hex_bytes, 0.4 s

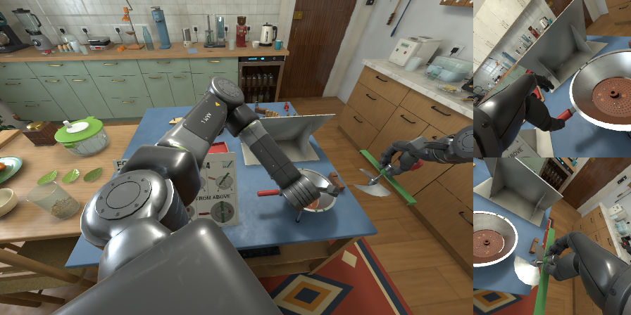R 471 399 353, 0 100 0, 9 0 100, 14, tips 16 33 124, 23 62 125, 6 62 125, -10 43 56, -22 42 51. L 163 511 390, -4 96 28, -3 28 -96, 75, tips 15 -4 124, 23 -92 125, 6 -95 125, -10 -40 66, -22 -39 60. Base. Head 52 45. Camera 1465, 0 70 71, 100 -1 0

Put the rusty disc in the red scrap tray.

800800800800800800FFF800800800800800800800800800800800800800800800B29793829724765B569778047388047FE8E38058008D5800800800800800800800800800800800800
